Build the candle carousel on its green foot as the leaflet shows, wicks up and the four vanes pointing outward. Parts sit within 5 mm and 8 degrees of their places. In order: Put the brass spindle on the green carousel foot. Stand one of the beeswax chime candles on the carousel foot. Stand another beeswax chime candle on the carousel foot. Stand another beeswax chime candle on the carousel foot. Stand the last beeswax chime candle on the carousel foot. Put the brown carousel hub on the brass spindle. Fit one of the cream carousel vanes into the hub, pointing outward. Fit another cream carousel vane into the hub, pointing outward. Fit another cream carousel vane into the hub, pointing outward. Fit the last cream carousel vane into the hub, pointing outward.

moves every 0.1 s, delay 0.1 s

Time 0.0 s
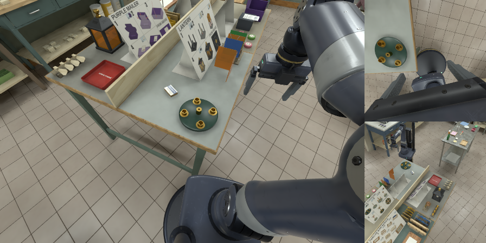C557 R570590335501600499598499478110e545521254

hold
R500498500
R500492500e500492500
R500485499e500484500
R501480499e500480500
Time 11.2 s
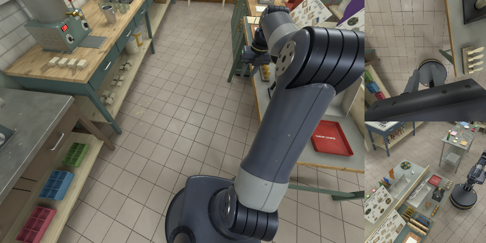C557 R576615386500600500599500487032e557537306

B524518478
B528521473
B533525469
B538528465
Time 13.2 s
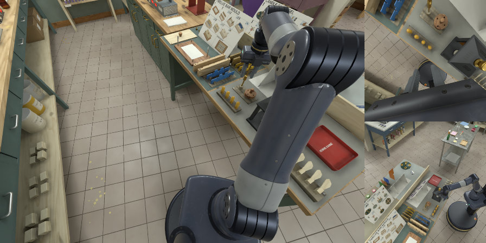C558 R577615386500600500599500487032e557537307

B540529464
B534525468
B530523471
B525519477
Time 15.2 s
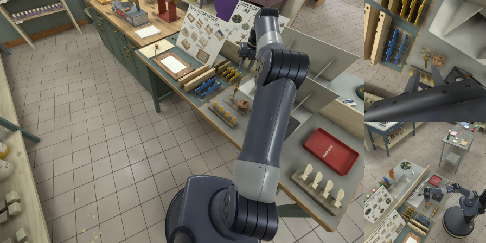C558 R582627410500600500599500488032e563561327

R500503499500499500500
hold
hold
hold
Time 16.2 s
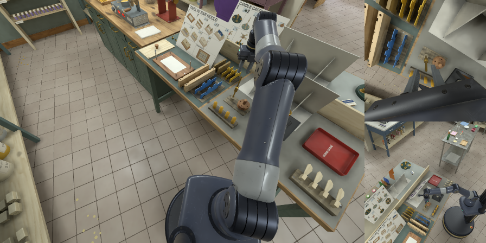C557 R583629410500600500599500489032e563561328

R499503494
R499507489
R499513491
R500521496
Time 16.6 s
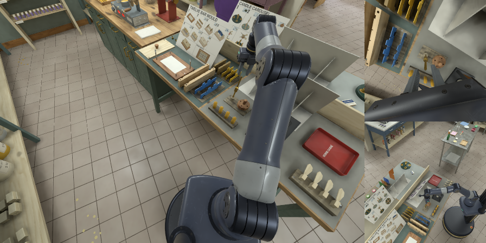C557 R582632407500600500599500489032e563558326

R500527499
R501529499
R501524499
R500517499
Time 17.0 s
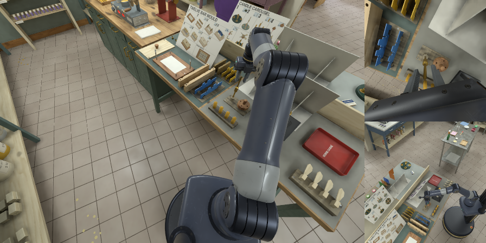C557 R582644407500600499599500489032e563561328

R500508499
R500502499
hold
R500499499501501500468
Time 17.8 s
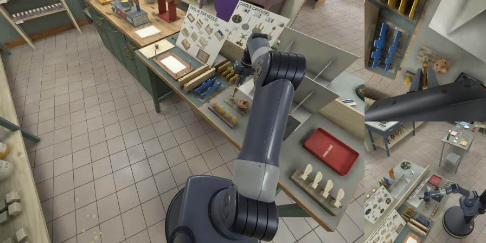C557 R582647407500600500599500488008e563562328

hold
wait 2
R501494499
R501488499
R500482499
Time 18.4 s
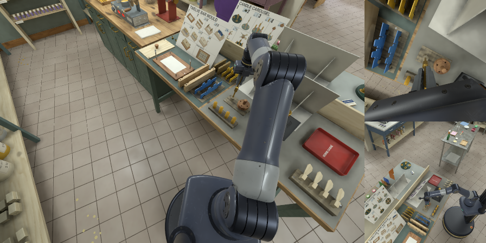C557 R582645407500600500599500488008e563561328

R500478498
R500475498
R500471498
R498466493
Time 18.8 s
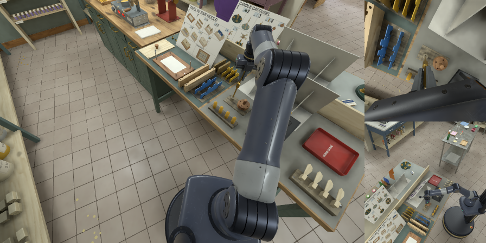C557 R582635407500600500599500488008e563558326

R496463487
R494455480
R492451474
R491450471
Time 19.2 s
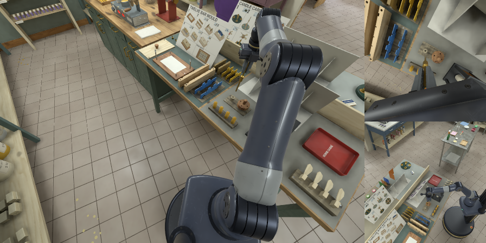C557 R580618401500600500599500488008e560548317

R490449469
R490451469
R491453471
R492457474
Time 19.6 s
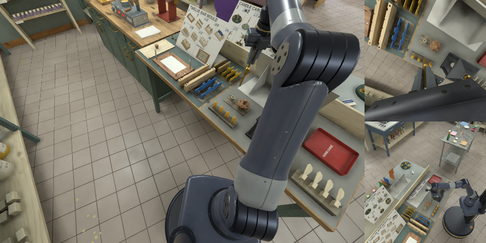C557 R576596388500600500599500488008e557536303

R493464477
R495474483
R497482488
R499490494
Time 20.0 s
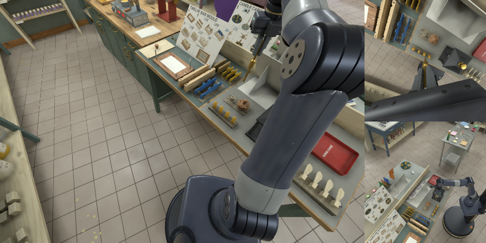C557 R573582380500600500599500488008e555532297

hold
hold
hold
hold
B498497500
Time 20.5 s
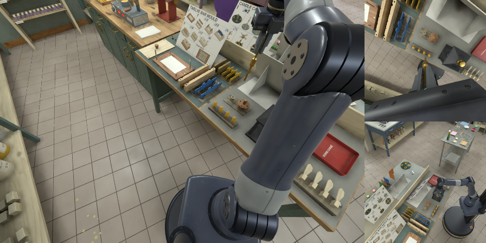C557 R573580379500600500599500488008e555532296

B494493500
B489487500
B484482500
B481477500
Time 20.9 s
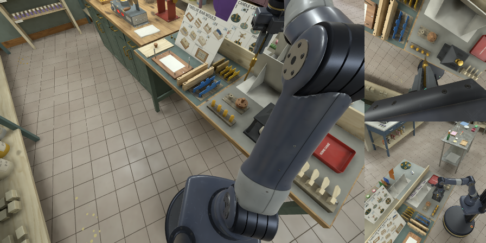C558 R573581379500600500599500488008e555532296

B477472500
B473468500
R501499498 B469464500
B466459500
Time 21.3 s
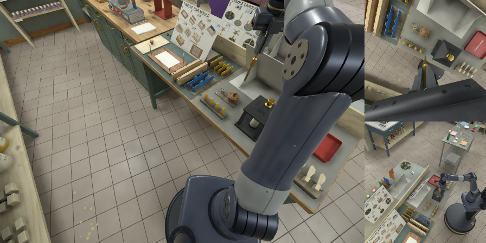C558 R573581379500600500599500488008e555532296

B463456500
B461453500
B459451500
B457449500
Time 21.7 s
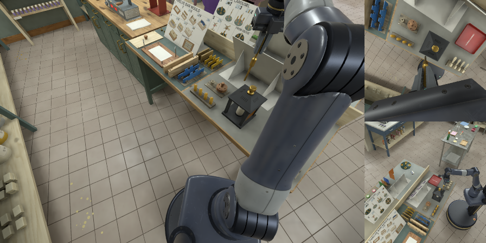C557 R573581379500600500599500488008e555532296

B456448500
B455446500
B455446500
B454445501
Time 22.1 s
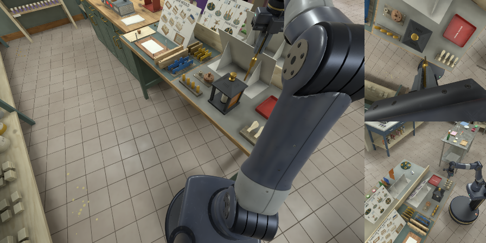C557 R573581379500600500599500488008e555532296

B455446500
B456448500
B456449500
B459451500
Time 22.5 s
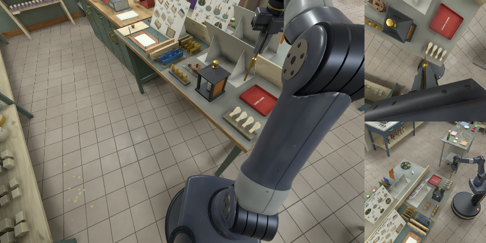C557 R573581379500600500599500488008e555532297

B462454500
B464457500
B466460500
B469464500
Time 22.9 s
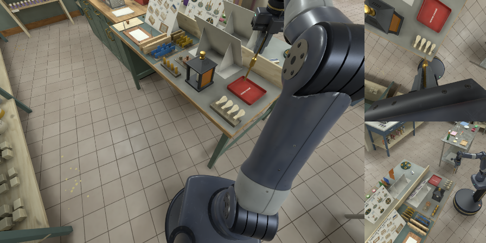C557 R573581379500600500599500488008e555532297

B473468500
B478473500
B481477500
B485482500
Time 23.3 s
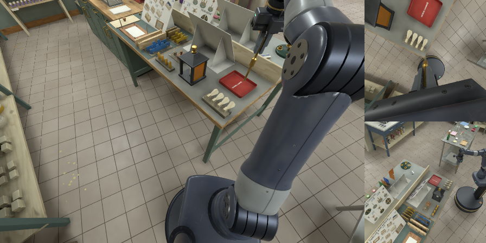C557 R573581379500600500599500488008e555532297

B489487500
B494493500
B499497501
B504498501
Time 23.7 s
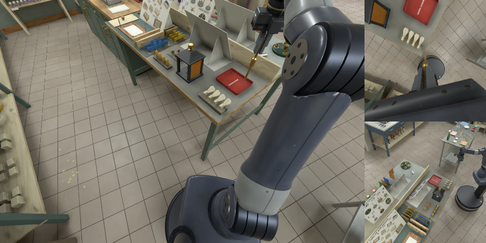C557 R573581380500600500599500488008e555532297

B508494501
B512490501
B516486501
B521483502
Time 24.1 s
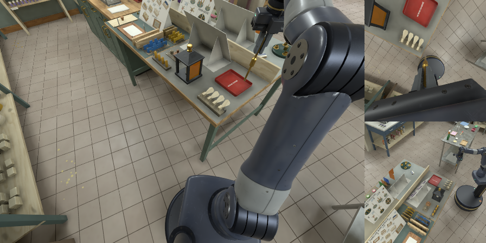C557 R573580379500600500599500488008e555532297

B525480503
B529476503
B532473503
B536470504
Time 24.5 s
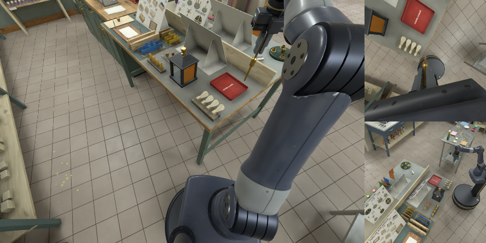C557 R573581379500600500599500488008e555532297

B540467505
B543464505
B545463504
B547461505
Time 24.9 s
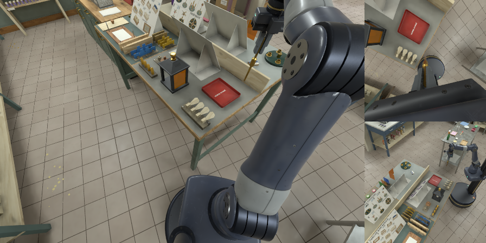C557 R573581379500600500599500488008e555532297

B550459505
B553457506
B553457506
B554456506
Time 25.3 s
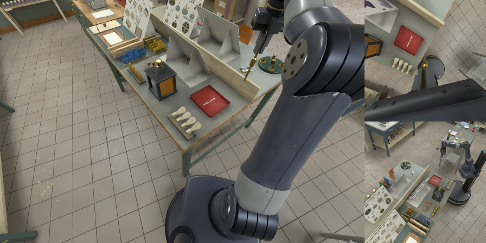C557 R573581379500600500599500488008e555532296

B555455506
B556454506
B557452506
B555454505
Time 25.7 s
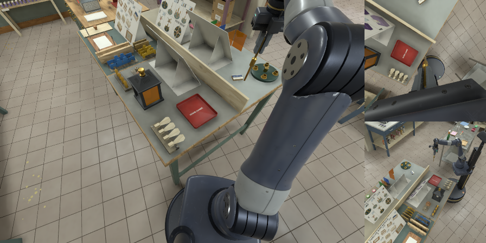C557 R573581379500600500599500488008e555532296

B555455505
B554456506
B552457506
B552457506
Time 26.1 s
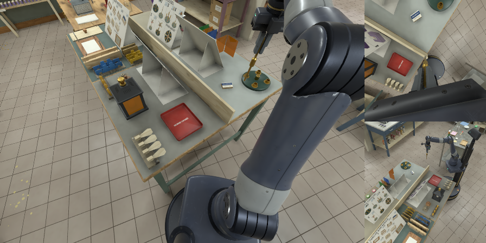C557 R573581379500600500599500488008e555532297

B550459505
B547461505
B545463505
B541466504
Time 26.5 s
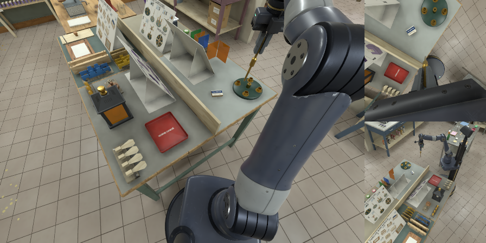C557 R573581379500600500599500488008e555532296

B538469504
B536471504
B531474503
B527477503
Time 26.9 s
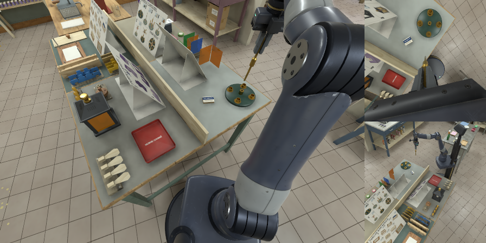C558 R573581379500600500599500488008e555532296

B523480503
B519485502
B515488501
B511491501
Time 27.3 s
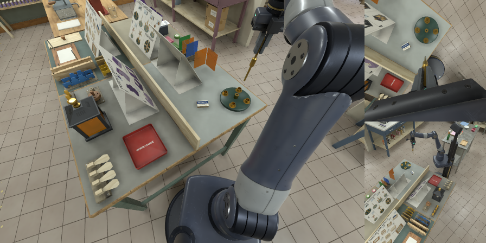C558 R573581379500600500599500488008e555532296

B506495501
hold
hold
hold
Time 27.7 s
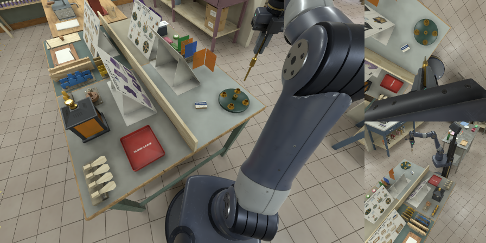C557 R573581379500600500599500488008e555532296

hold
hold
hold
R504506507
R508515516
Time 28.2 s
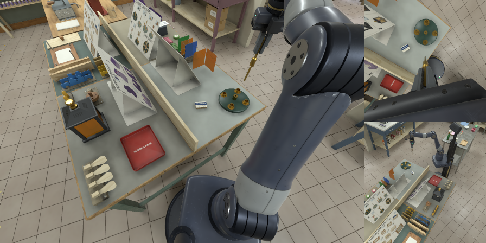C557 R573581380500600500599500488008e555533298

R512531524
R514544529
R515550530
R515551529
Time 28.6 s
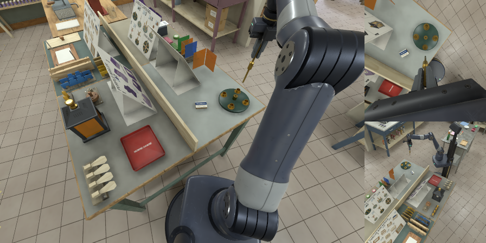C557 R578597391500600499599500488008e559542310

R514553528501501500500
R513552526
R511547521
R508540516
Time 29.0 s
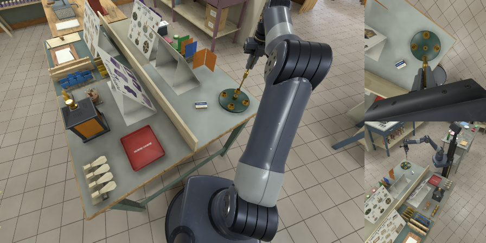C557 R584620403499600500599501487008e563554322

R505530509
R502519504
R501509500
hold
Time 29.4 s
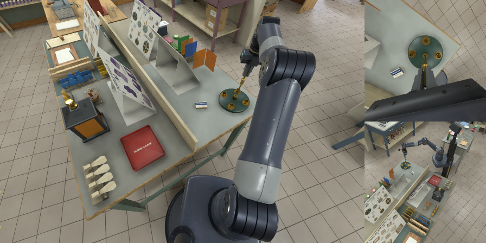C557 R586632407500600500599500487008e564559325

hold
hold
R499502498
R498505498
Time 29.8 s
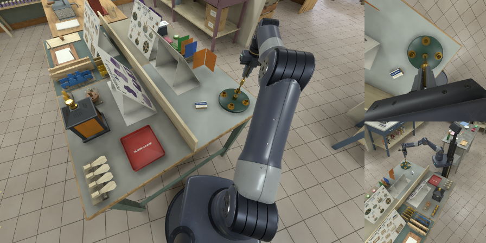C557 R586633407500600500599500487008e564559325

R498505498
R499505498
R500506499
R501507499
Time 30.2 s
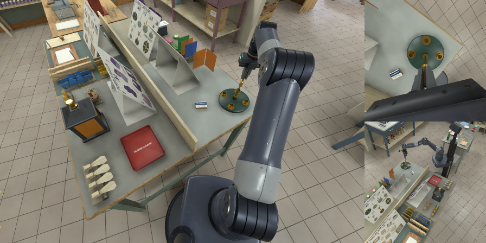C557 R585636407500600500599500487008e564559326

hold
R500501499500500500500
hold
hold
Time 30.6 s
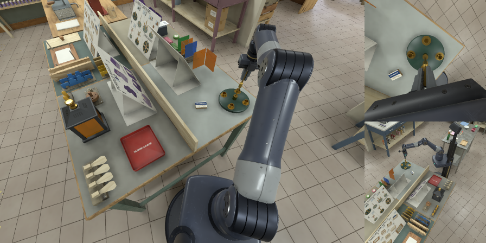C557 R585638407500600500599500487008e564560326

R500506499
R500514499
R500513499
R500507499
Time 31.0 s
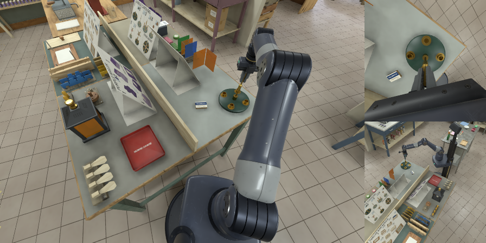C557 R585642407500600500599500487008e564561327

hold
hold
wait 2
R500500499500500500524
hold
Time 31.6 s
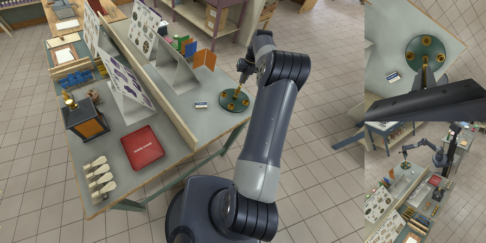C557 R585643407500600500599500487008e564561327

hold
hold
hold
hold
